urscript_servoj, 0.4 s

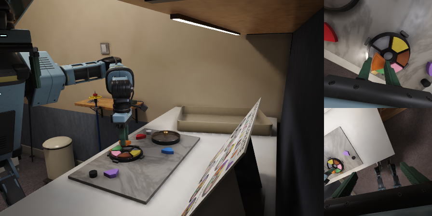R joints 154 5 -89 76 -59 101 -106, 463 27 1119, 0 0 -100, 0 -100 0, 110. L joints -8 98 32 124 90 -79 73, 390 412 840, 1 0 -100, 55 -83 1, 32. Torso joints 341. Base. Camera 1040 -140 1200, -61 75 -26, 78 63 -1
servoj([2.6963, 0.0926, -1.5602, 1.3252, -1.0250, 1.7594, -1.8521]) # right
rq_move(0) # right
servoj([-0.1424, 1.7095, 0.5498, 2.1716, 1.5704, -1.3770, 1.2707]) # left
rq_move(181) # left
set_torso([0.341])
set_base([0.000, 0.000, 0.0000])

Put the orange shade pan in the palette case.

servoj([-0.1461, 1.6805, 0.5289, 2.1452, 1.5384, -1.3773, 1.3821]) # left
rq_move(188) # left
set_base([0.000, 0.000, -0.0001])
